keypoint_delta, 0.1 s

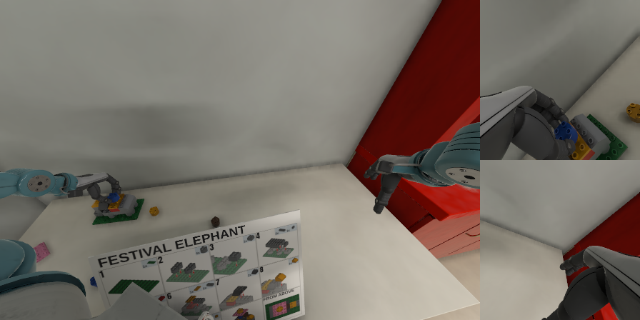R 344 326 263, 0 100 0, 40 0 92, 96, tips 15 -12 123, 21 106 124, 4 106 125. L -471 484 362, 12 99 -1, -2 0 -100, 24, tips 14 -28 124, 24 -66 125, 6 -67 125. Base. Camera 585, 0 65 76, 100 0 0

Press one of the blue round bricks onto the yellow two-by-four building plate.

R500500500 L498504500500500515500500485t502476492i498513496m500513495 B500500500
